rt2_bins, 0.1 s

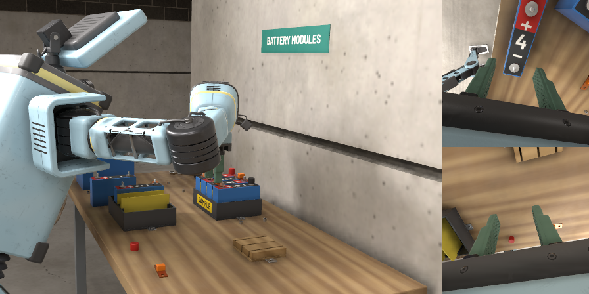R 367 -382 196, 0 0 -100, -30 -95 0, 48. L 398 388 164, -1 0 -100, 96 -27 -1, 55. Base. Camera -476 -1334 495, 66 73 -17, 74 -67 3

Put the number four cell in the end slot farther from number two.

0 128 127 128 128 128 128 144 128 128 128 128 128 128 128 128 128 128
